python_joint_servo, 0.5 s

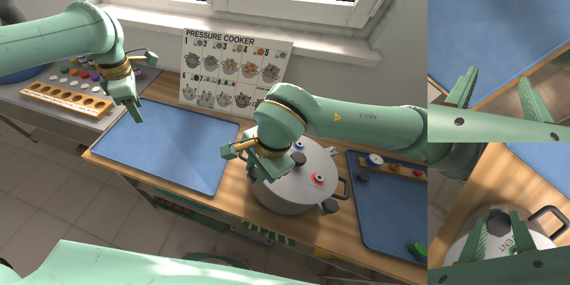R joints 84 27 -83 125 -141 120 -71, 358 -67 924, 0 2 -100, 81 59 1, 32. L joints 102 56 -91 106 127 -109 21, 484 281 974, 1 -1 -100, -90 -44 -1, 56. Torso joints 291. Base. Head 8 54. Camera 157 11 1316, 58 8 -81, 14 -99 0
right.servo_j([1.471, 0.475, -1.440, 2.177, -2.468, 2.090, -1.239])
right.gripper.move(0.032)
left.servo_j([1.780, 0.982, -1.591, 1.858, 2.210, -1.905, 0.369])
left.gripper.move(0.056)
torso.move(0.291)
base.move(0.000, 0.000, 0.000)
head.move(0.140, 0.944)

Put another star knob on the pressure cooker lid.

right.servo_j([1.414, 0.468, -1.377, 2.168, -2.537, 2.175, -0.169])
right.gripper.move(0.000)
left.servo_j([1.783, 0.981, -1.591, 1.857, 2.214, -1.908, 0.370])
torso.move(0.289)
